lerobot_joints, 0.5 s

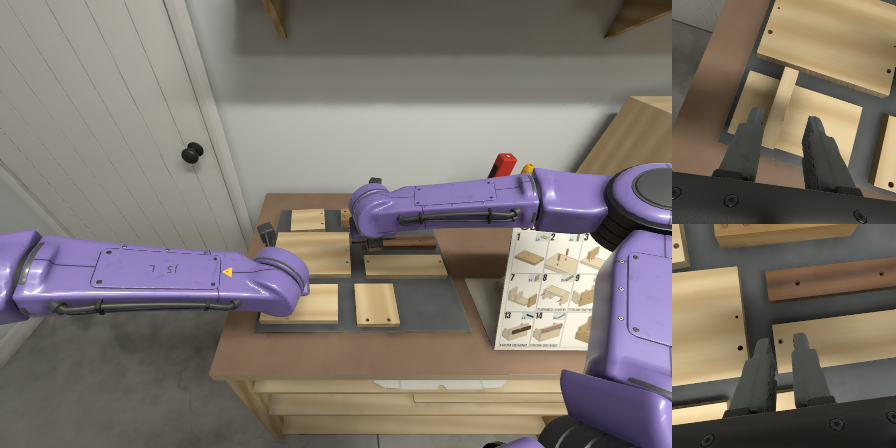R joints 123 46 55 114 -81 -86 -75, 548 -229 137, 45 -23 -86, -23 -96 13, 19. L joints 121 18 66 118 -83 -80 -60, 468 -5 146, 56 -3 -83, -11 -99 -4, 36. Torso joints 744. Base. Head -15 43. Camera 130 -22 616, 71 -19 -68, -27 -96 0
{"right_j1.pos": 122.6, "right_j2.pos": 46.4, "right_j3.pos": 54.6, "right_j4.pos": 114.3, "right_j5.pos": -80.7, "right_j6.pos": -85.8, "right_j7.pos": -75.1, "right_grip.pos": 20, "left_j1.pos": 120.9, "left_j2.pos": 18.1, "left_j3.pos": 66.0, "left_j4.pos": 118.3, "left_j5.pos": -82.9, "left_j6.pos": -80.4, "left_j7.pos": -59.9, "left_grip.pos": 38, "t1.pos": 744.5, "forward.pos": 0.0, "left.pos": 0.0, "turn_left.pos": 0.0, "pan.pos": -15.5, "tilt.pos": 43.0}

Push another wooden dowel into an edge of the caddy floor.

{"right_j1.pos": 108.2, "right_j2.pos": 42.0, "right_j3.pos": 62.0, "right_j4.pos": 73.5, "right_j5.pos": -67.2, "right_j6.pos": -76.8, "right_j7.pos": -119.0, "right_grip.pos": 20, "left_j1.pos": 114.9, "left_j2.pos": 3.6, "left_j3.pos": 42.6, "left_j4.pos": 134.7, "left_j5.pos": -128.8, "left_j6.pos": -110.5, "left_j7.pos": -1.4, "left_grip.pos": 38, "t1.pos": 743.9, "forward.pos": -0.1, "left.pos": 0.0, "turn_left.pos": 0.0, "pan.pos": -15.5, "tilt.pos": 43.0}
